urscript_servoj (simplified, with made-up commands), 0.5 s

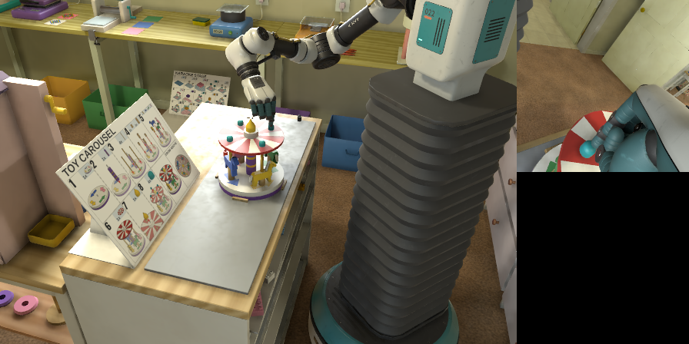R joints 10 43 109 94 -94 -57, 376 -256 998, -6 21 -98, 11 97 21, 0, tips 21 44 80, 17 48 124, 6 43 74, -10 40 67, -22 38 60. Torso joints 449. Base. Camera 986 742 1652, -41 -71 -58, -87 50 0
servoj([0.1702, 0.7542, 1.8970, 1.6401, -1.6452, -0.9902])
rq_move(255)
set_thumb([0.021, 0.044, 0.080])
set_index([0.017, 0.048, 0.124])
set_middle([0.006, 0.043, 0.074])
set_ring([-0.010, 0.040, 0.067])
set_little([-0.022, 0.038, 0.060])
set_torso([0.449])
set_base([0.000, 0.000, 0.0000])

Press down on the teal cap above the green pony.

servoj([0.1801, 0.7768, 1.9148, 1.6650, -1.6497, -0.9578])
set_index([0.016, 0.049, 0.125])
set_base([0.000, 0.000, 0.0001])
